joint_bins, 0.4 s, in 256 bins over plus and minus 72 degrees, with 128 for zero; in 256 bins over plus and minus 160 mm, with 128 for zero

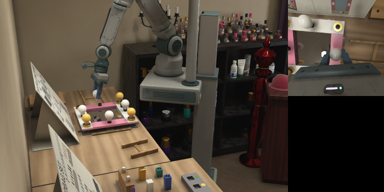R joints -52 29 -12 131 33 10 -32, 378 277 94, 16 14 -98, 66 -75 0, 37. Torso joints 558. Base. Camera -247 1867 760, 22 -90 -37, -97 -23 0

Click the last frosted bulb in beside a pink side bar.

128 128 129 128 128 128 128 2 128 128 128 128
